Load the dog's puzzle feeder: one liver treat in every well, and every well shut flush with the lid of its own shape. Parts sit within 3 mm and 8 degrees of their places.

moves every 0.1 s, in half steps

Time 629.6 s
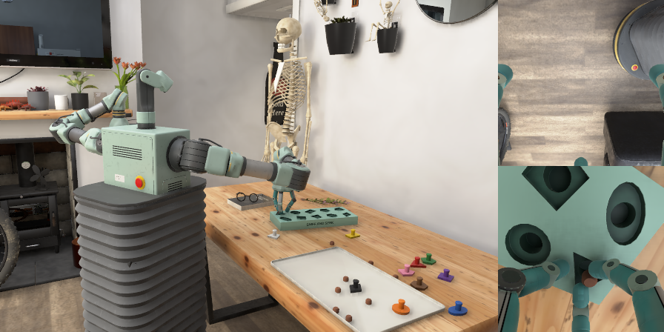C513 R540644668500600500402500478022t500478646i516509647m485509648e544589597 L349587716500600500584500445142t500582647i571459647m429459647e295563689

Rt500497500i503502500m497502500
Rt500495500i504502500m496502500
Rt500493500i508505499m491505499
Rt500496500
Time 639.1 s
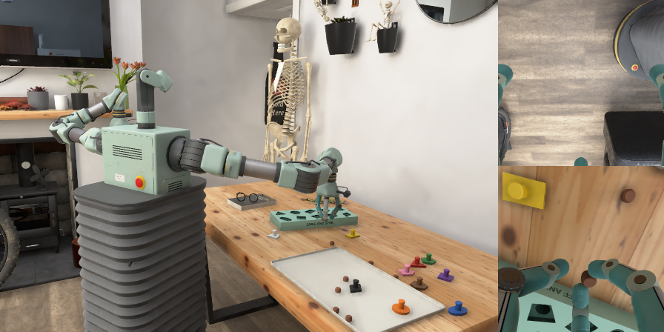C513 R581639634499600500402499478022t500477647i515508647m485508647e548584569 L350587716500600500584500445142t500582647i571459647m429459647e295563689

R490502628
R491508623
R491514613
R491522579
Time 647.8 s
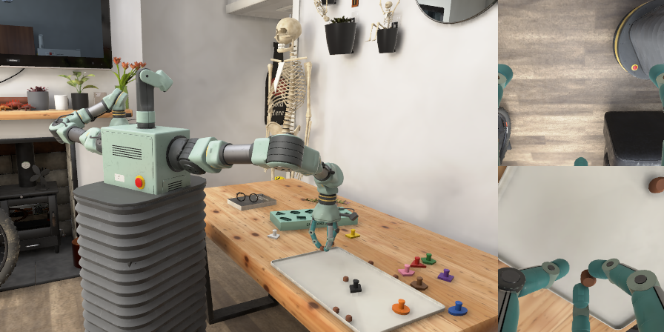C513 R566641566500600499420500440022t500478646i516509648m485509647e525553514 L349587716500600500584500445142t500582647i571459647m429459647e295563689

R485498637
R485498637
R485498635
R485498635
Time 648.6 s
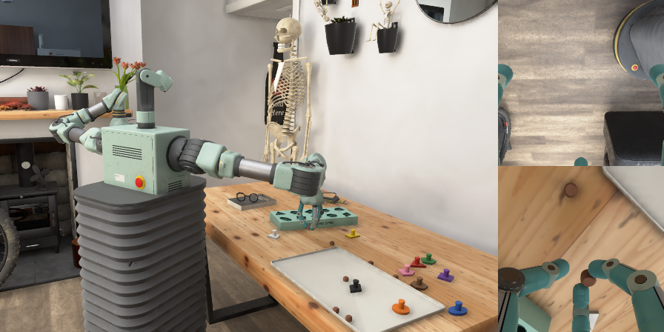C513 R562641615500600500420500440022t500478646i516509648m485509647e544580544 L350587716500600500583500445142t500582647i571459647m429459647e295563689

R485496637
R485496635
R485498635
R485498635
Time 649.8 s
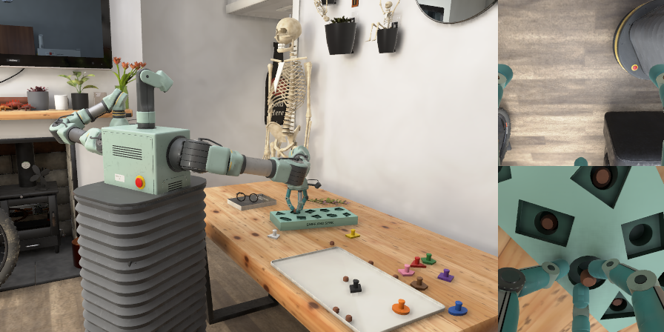C513 R557644673500600500420500440022t500478646i516509648m485509647e542587604 L349587716500600500584500445142t500582647i571459647m429459647e295563689

hold
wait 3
Ri499500500m501500500
R500498498500502500500t500499500i501500500m499500500
Rt500497500i502501500m498501500
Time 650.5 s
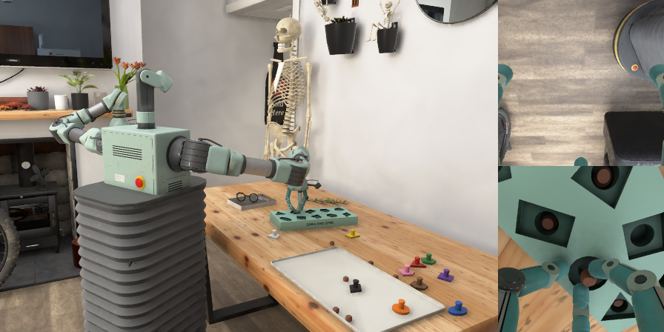C513 R557644673500600500420500440023t500477646i516509648m485509648e542587604 L349587716500600500584500445142t500582647i571459647m429459647e295563689

Rt500496500i503502500m497502500
Rt500495500i504503500m496503500
Rt500495500i508505499m492505499
Rt500498500
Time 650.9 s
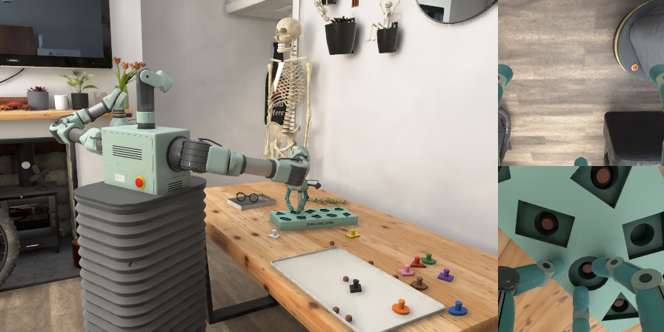C513 R557644673500600500420500441033t500472646i520511647m480512647e542587604 L349587716500600500584500445142t500582647i571459647m429459647e295563689

Ri504503499
R499496496t500504500i497498500m503498500
R500488488t500505500
R502480475t500505500
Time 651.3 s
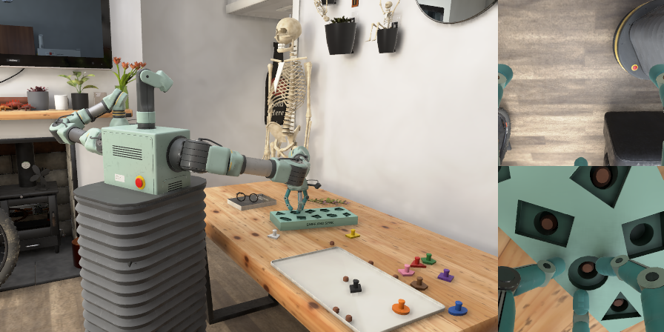C513 R557644673500600500420500441034t500474646i522512647m479512647e542587603 L349587716500600500584500445142t500582647i571459647m429459647e295563689

R504478442t500503499i496498498m504498498
R504484408t500509497i488493495m512493495
R507490379500502500500t500501500i499500500m500500501
R508492369500504500500i502502501m497502501
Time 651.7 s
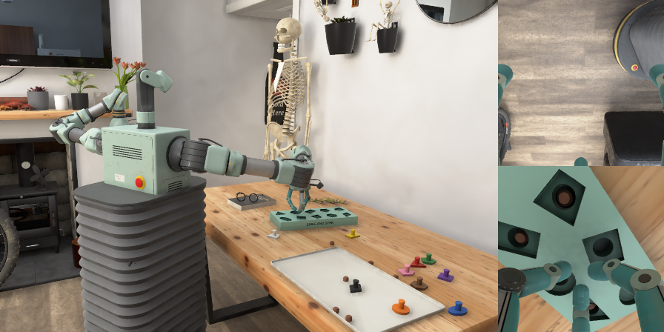C513 R558641659501600500419501441018t500481645i514508644m486508644e546586589 L349587716500600500584500445142t500582647i571459647m429459647e295563689

R509494364
R509496364500504502500i503502501
R509498364500504502500
R507498365500506502500
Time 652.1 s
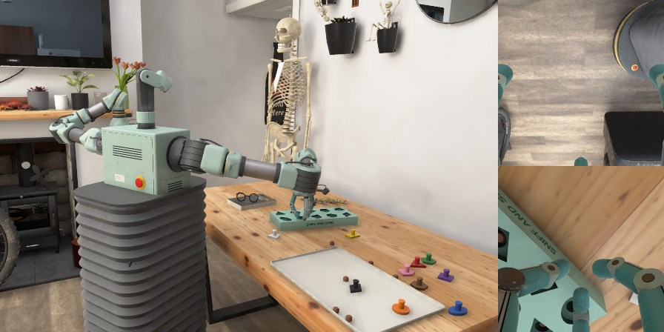C513 R559641636500600501418501443028t500478646i519511646m480511646e548584566 L350587716500600500584500445142t500582647i571459647m429459647e295563689

R507498365
R507498365498506500500
R509498364
R509498364498504500500
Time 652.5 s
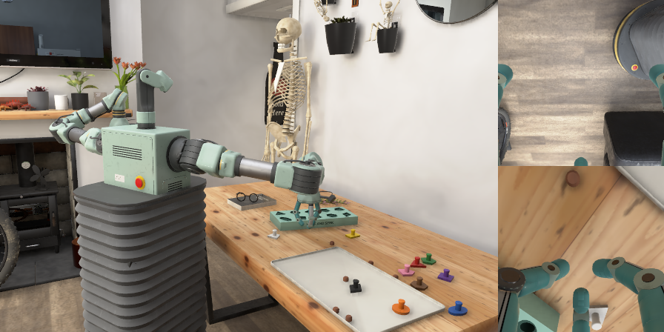C513 R561641612501600500416501446029t500478646i519511646m480512646e544578543 L350587716500600500584500445142t500582647i571459647m429459647e295563689

R509498364500504500500
R507498365500506500500
R507498365
R507498365500504502500
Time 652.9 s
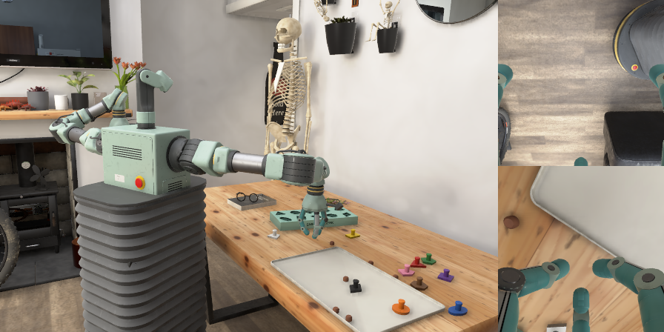C513 R562641588501600500415501448029t500478646i519511646m480512646e535566525 L350587716500600500584500445142t500582647i571459647m429459647e295563689

R507496365500504500500
R507496365500506500500
R507496365
R507498365500504500500e442454449
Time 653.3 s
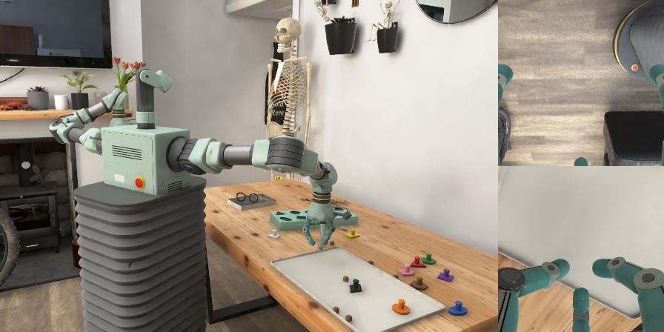C513 R563641564500600500413500450029t500478646i519511646m480512646e524553512 L349587716500600500584500445142t500582647i571459647m429459647e295563689

R507498365500504500500e443468451
R509498364500506500500
R507498365
R507498365500504500500
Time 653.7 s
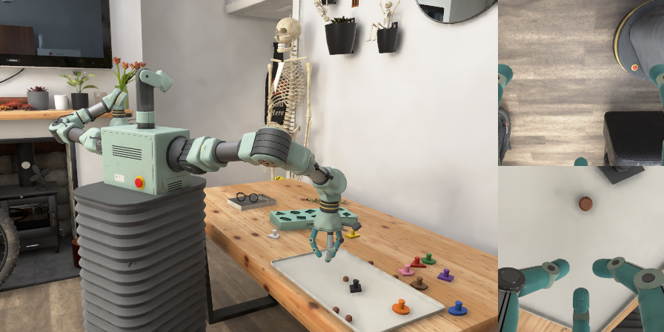C513 R565641540500600500412500453029t500478646i519511646m480512646e514548504 L349587716500600500584500445142t500582647i571459647m429459647e295563689

R507496365500504500500
R507496365500504500500
R507498365498504500500e468502477
R507498365498504500500e474510480
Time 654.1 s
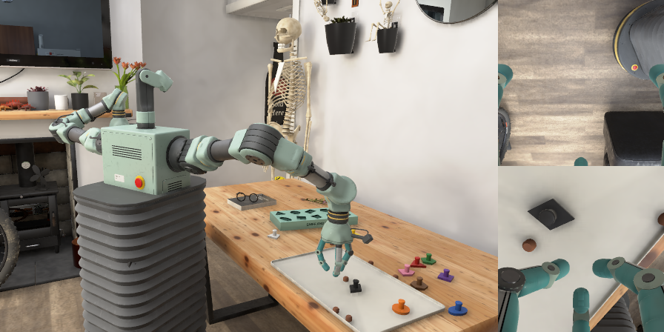C513 R566641516500600500411500455029t500478646i519511646m480512646e508546500 L349587716500600500584500445142t500582647i571459647m429459647e295563689

R507500367500506500500e483520483
R507502367e487524486
R508506371500504498500e494532489
R506510381
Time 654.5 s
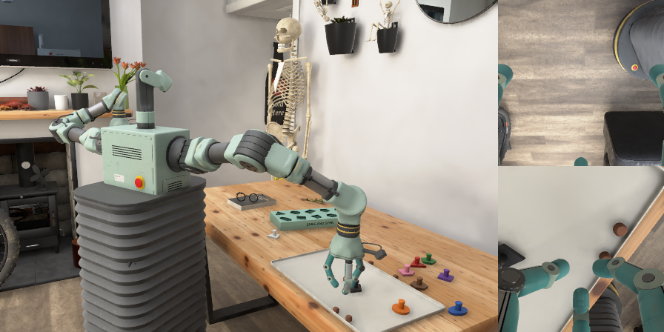C513 R567641493500600501409500458029t500478646i519511646m480512646e505550497 L349587716500600500584500445142t500582647i571459647m429459647e295563689

R504516408
R502518441
R501514471498500500500
hold
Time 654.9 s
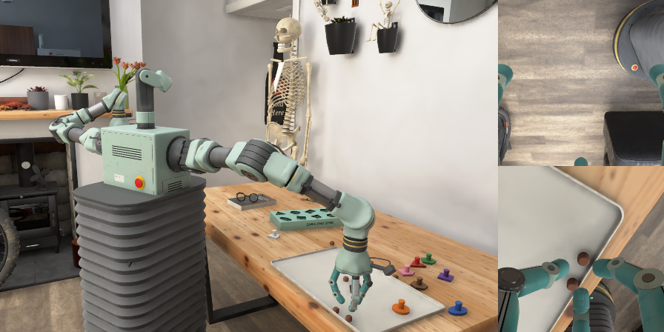C513 R568645480500600501409500458029t500478646i519511646m480512646e507556497 L349587715500600500584500445142t500582647i571459647m429459647e295563689

hold
hold
R502504502
R507512505
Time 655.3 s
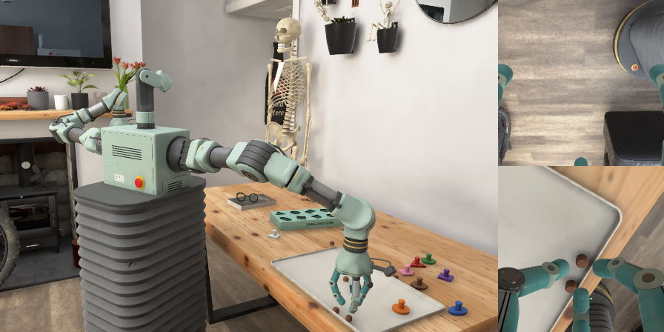C513 R568645480500600500409500458029t500478646i519511646m480512646e507556497 L349587716500600500584500445142t500582647i571459647m429459647e295563689

R509530507
R509542505
R504542501
R502530500
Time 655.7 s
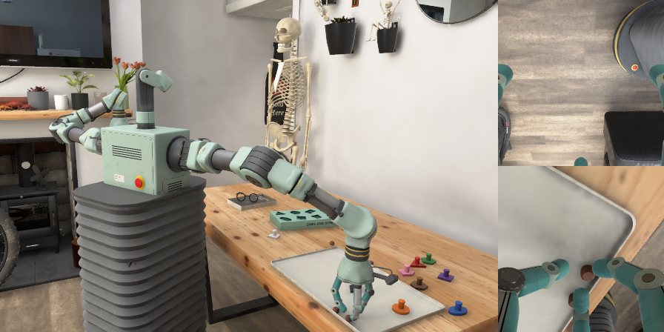C513 R570651481500600500409500458029t500478646i519511646m480512646e510561499 L349587716500600500584500445142t500582647i571459647m429459647e295563689

R498514500
hold
hold
hold
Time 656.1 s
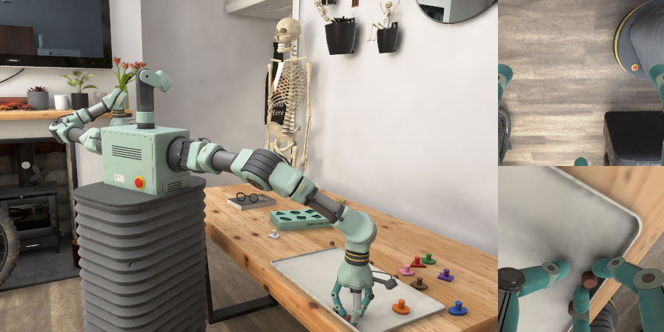C513 R570654481500600500409500458028t500478646i518511646m481511646e510562499 L349587716500600500584500445142t500582647i571459647m429459647e295563689

Ri498499500m502499500
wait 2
Ri498499500m502499500
Ri498499500
Rm502499500
Ri498499500m502499500
Ri498499500
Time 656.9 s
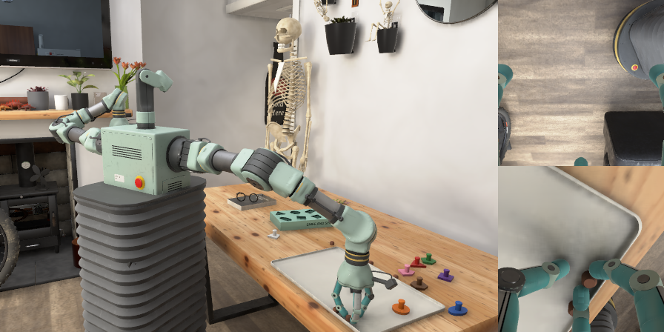C513 R570654481500600500409500458023t500478646i515509647m484509646e510562499 L349587716500600500584500445142t500582647i571459647m429459647e295563689

Rm502499500
Ri498499500
Ri499498500
Rm502499500
hold
R498496498i498500500
